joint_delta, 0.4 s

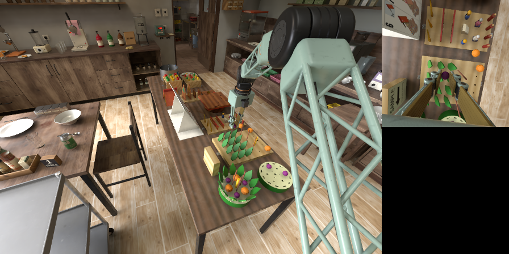R joints -31 55 70 0 54 -23, 864 503 141, 2 1 -100, 81 -58 1, 26. Torso joints 153. Base. Camera 48 260 788, 62 45 -64, 59 -80 0

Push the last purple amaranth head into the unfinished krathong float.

R541421673498418478498 B500500500
